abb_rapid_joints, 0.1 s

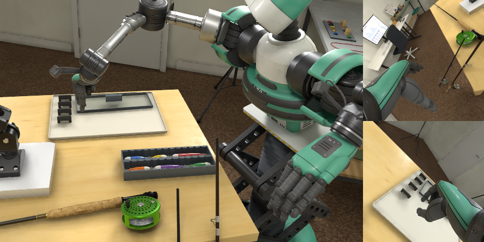R joints 118 41 -112 85 -109 105 -47, 595 -318 830, 1 -6 -100, -3 -100 6, 9, tips 15 29 125, 15 64 125, 6 44 74, -10 41 66, -22 39 59. L joints 100 117 -62 134 95 -70 20, 387 400 967, -1 1 -100, -100 0 1, 96, tips 15 12 123, 21 -106 124, 4 -106 125, -13 -107 122, -28 -104 102. Torso joints 142. Base. Camera 867 733 1428, -45 -73 -52, -87 48 9
T_ROB_R: MoveAbsJ [117.6,40.9,-112.1,85.2,-109.2,104.7,-47.3], vmax, fine, tool0;
T_ROB_R: g_MoveTo 9.3;
T_ROB_R: Set_thumb [15.1,29.3,124.6];
T_ROB_R: Set_index [15.2,63.6,125.0];
T_ROB_R: Set_middle [6.3,43.6,74.1];
T_ROB_R: Set_ring [-9.7,40.5,66.5];
T_ROB_R: Set_little [-21.5,39.0,59.3];
T_ROB_L: MoveAbsJ [99.9,116.9,-61.9,133.7,95.5,-70.4,20.0], vmax, fine, tool0;
T_ROB_L: g_MoveTo 96.0;
T_ROB_L: Set_thumb [15.1,12.0,123.1];
T_ROB_L: Set_index [21.1,-105.7,124.2];
T_ROB_L: Set_middle [4.0,-106.2,125.3];
T_ROB_L: Set_ring [-12.5,-106.9,121.5];
T_ROB_L: Set_little [-28.1,-104.4,102.2];
Set_torso [141.6];
Set_base [0.0,0.0,0.0];

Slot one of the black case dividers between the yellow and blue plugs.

T_ROB_R: MoveAbsJ [114.9,37.9,-112.2,72.0,-108.3,104.7,-47.8], vmax, fine, tool0;
T_ROB_R: Set_thumb [15.4,29.7,124.1];
T_ROB_R: Set_index [15.5,64.5,124.9];
T_ROB_R: Set_middle [6.2,43.5,73.9];
T_ROB_R: Set_ring [-9.7,40.6,66.6];
T_ROB_R: Set_little [-21.7,39.0,59.5];
Set_base [-0.1,-0.1,0.0];
